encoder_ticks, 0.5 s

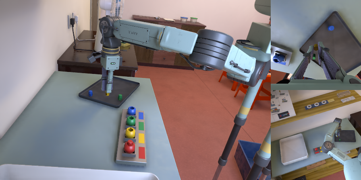R joints -57 109 92 92 71 87 -66, 759 85 63, 1 0 -100, 51 -86 0, 13. Torso joints 560. Camera 578 837 440, 8 -90 -44, -98 -14 11
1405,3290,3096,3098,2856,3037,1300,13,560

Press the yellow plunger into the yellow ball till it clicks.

1256,3291,3031,3142,2848,3089,1599,0,560
